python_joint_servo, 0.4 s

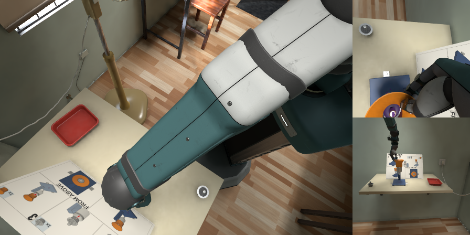R joints -20 50 87 42 -68, 561 160 217, -1 -60 -80, 2 80 -60, 0, tips 15 40 124, 21 54 126, 5 55 125. Torso joints 799. Base. Camera 531 220 787, -18 -36 -92, -97 20 11
arm.servo_j([-0.357, 0.880, 1.527, 0.733, -1.192])
arm.gripper.move(0.000)
arm.move_thumb(0.015, 0.040, 0.124)
arm.move_index(0.021, 0.054, 0.126)
arm.move_middle(0.005, 0.055, 0.125)
torso.move(0.799)
base.move(0.000, 0.000, 0.000)

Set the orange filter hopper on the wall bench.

arm.servo_j([-0.372, 0.801, 1.689, 0.648, -1.708])
arm.move_thumb(0.016, 0.052, 0.119)
arm.move_index(0.020, 0.046, 0.122)
arm.move_middle(0.005, 0.051, 0.123)
